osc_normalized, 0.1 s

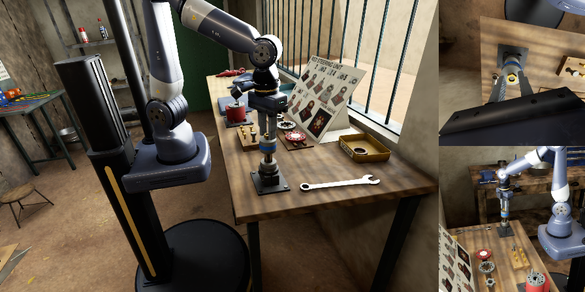R 356 -171 179, 0 0 -100, -43 90 0, 28. Base. Camera 194 -766 491, 3 87 -48, 99 -10 -12

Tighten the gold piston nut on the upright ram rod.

[-0.001, 0.002, 0.001, 0.000, 0.000, 0.339, 0.48, 0.000, 0.000, 0.000]
